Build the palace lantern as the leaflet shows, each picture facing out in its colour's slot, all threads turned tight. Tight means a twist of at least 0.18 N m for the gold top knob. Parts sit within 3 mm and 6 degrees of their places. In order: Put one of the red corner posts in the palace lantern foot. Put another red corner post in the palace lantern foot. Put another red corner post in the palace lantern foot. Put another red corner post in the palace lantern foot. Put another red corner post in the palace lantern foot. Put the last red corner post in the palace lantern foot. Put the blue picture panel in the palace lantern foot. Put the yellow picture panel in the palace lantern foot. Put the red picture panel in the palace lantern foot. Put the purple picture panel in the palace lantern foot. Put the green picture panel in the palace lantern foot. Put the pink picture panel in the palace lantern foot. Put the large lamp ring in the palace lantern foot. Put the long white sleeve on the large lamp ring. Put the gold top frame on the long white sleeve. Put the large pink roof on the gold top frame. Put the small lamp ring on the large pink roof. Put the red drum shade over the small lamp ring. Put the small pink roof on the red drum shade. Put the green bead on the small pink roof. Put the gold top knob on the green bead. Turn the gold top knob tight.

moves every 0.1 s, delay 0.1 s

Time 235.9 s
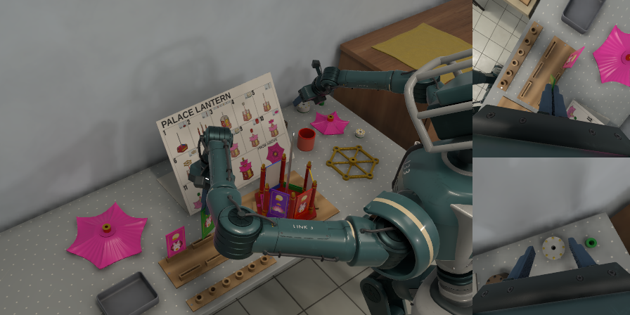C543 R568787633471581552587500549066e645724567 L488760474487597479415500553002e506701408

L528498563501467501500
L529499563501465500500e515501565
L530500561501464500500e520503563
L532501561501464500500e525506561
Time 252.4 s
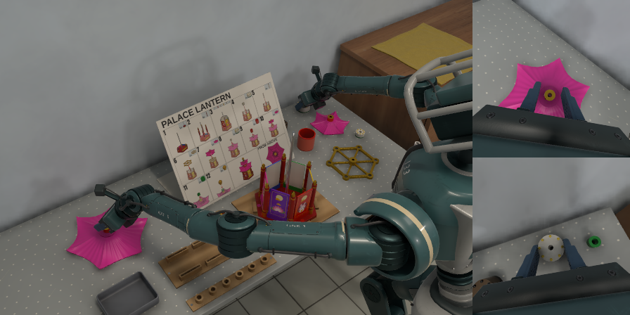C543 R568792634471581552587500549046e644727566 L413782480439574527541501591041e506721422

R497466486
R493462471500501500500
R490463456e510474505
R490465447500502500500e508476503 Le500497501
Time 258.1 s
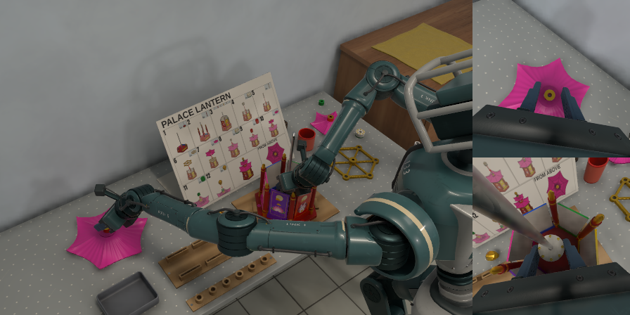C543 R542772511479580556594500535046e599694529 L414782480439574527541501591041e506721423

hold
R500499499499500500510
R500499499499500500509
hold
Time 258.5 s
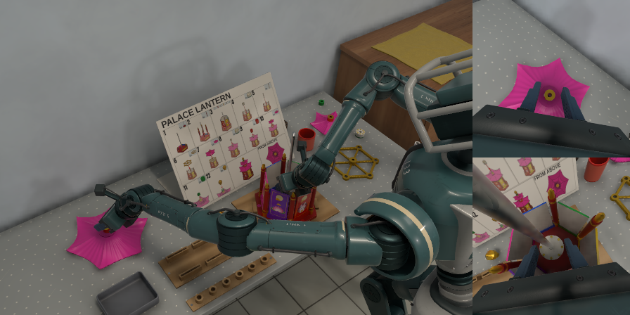C543 R542772510479580556594500535056e599694529 L414782480439574527541501591041e506721423

hold
hold
hold
R501494496
R503488492
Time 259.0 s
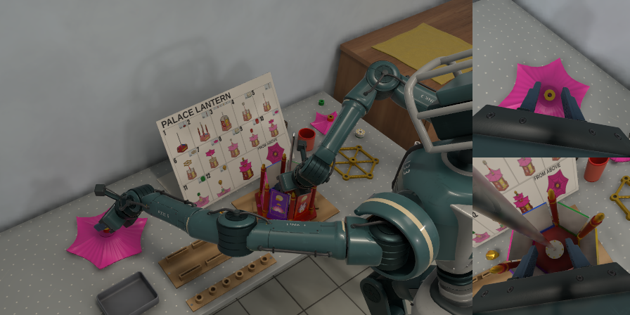C543 R542772511479581555594500535055e599694529 L414782480439574527541501591041e506721423

R505480486
R507475483501500500479
R507472481
R509473482499500499500
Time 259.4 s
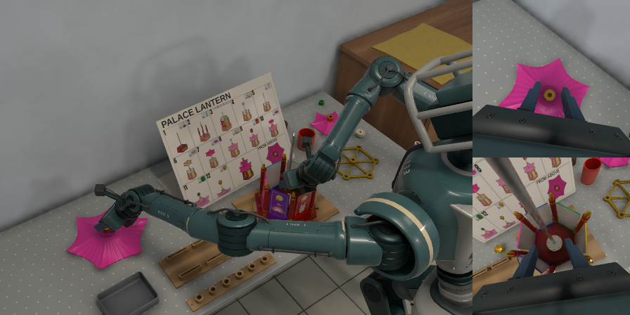C543 R545763504479580556594500535049e599690527 L414782480439574527541501591041e506721423

R517474489496500498500
R528476499493501497500
R541482512489501496500 L501500500
R550490522486500495500
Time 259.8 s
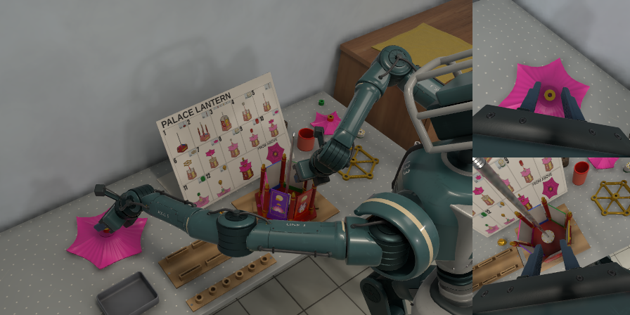C543 R554753501481585550594500535034e603683530 L414782480439574527541501591041e506721423

R555498529483500493500
R557503532480500492500e564510557
R558508532478501491500
R558510532477501490500
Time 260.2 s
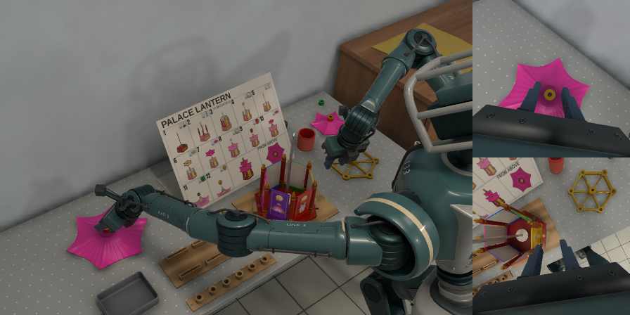C543 R576752513489596527594501535034e625684552 L414782480439574527541501591041e506721422

R558512532476500490500
R557512532475500490500
R557512532475500490500
R557510532475500490500e576526500
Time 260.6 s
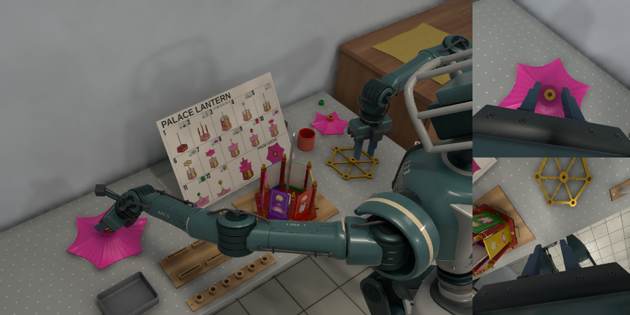C543 R601756526502600492594501535034e659696568 L414782480439574527541501591041e506721422

R557509532476500490500
R557507533477500490500
R557506534478500491500
R556505535480500492500
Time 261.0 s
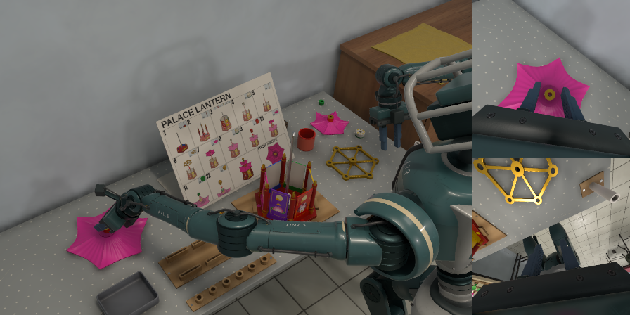C543 R624760539515590459594500535034e688707566 L414782480439574527541501591041e506721422

R553505534483500492500
R549506532485500493500
R538509525489500495500
R527513517493499496500
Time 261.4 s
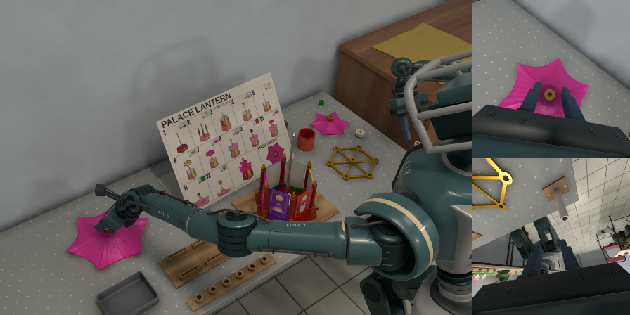C543 R645761552522576439594501534034e702712560 L414782480439574527541501591041e506721422

R514514509497499498500
R506513503
R501510501
R500507500
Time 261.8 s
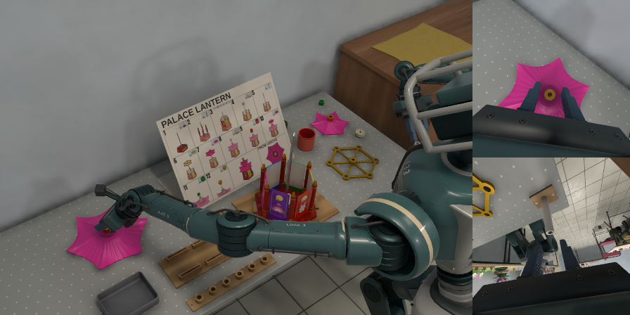C543 R650767555524573436594500535034e704713559 L414782480439574527541501591041e506721422

Re498498502
hold
hold
hold
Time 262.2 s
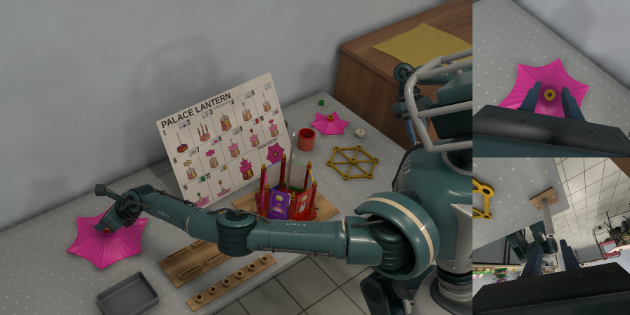C543 R650768556524573436594500535034e703713559 L414782480439574527541501591041e506720423

R501504501499500500500
R502509502
R502515502499500499500
R501518502
